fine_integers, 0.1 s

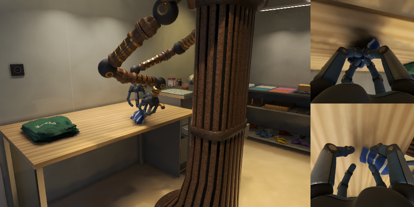R 671 -83 906, -9 0 -100, -70 71 7, 71, tips 0 -45 179, 45 0 179, 0 45 179, -45 0 179. L 499 1 874, 48 8 -87, -73 59 -35, 11, tips 0 15 173, 12 0 173, 0 -15 173, -14 1 173. Base. Camera -670 1101 1319, 68 -70 -22, -72 -69 0
67135,-8332,90583,11703,-28248,-550,7075,0,-4495,17913,4528,10,17897,2,4540,17914,-4523,5,17900,49926,84,87355,-12178,23502,-2098,1070,0,1491,17343,1236,27,17261,-4,-1538,17317,-1438,113,17309,0,0,0

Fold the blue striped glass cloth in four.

66534,-8018,90331,11664,-28143,-577,7066,0,-4576,17921,4548,10,17904,2,4600,17924,-4543,5,17907,49231,231,86750,-12130,23435,-2114,0,0,-481,15986,-1823,37,14864,-25,1528,15002,1639,28,14918,9,7,2
